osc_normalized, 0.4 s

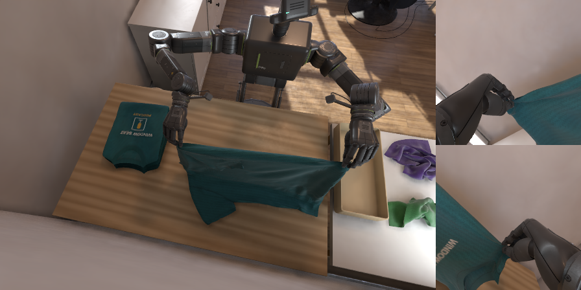R 622 -309 288, 54 2 -84, 84 1 54, 0, tips 15 40 124, 22 52 126, 2 47 125, -13 47 122, -28 49 110. L 622 260 393, 61 0 -79, -79 0 -61, 0, tips 14 -42 124, 21 -55 127, 4 -55 126, -13 -47 121, -28 -49 109. Base. Camera 936 -82 1070, -39 -9 -92, -21 98 -1

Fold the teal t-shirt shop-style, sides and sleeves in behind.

[-0.185, 0.001, -0.171, -0.003, 0.081, -0.002, 1.00, 0.000, 0.000, 0.000, 0.000, 0.000, 0.000, 0.000, 0.000, 0.000, 0.000, 0.000, 0.000, 0.000, 0.000, 0.000, -0.182, -0.002, -0.174, -0.001, 0.112, 0.001, 1.00, 0.000, 0.000, 0.000, 0.000, 0.000, 0.000, 0.000, 0.000, 0.000, 0.000, 0.000, 0.000, 0.000, 0.000, 0.000, 0.000, 0.000, 0.000]
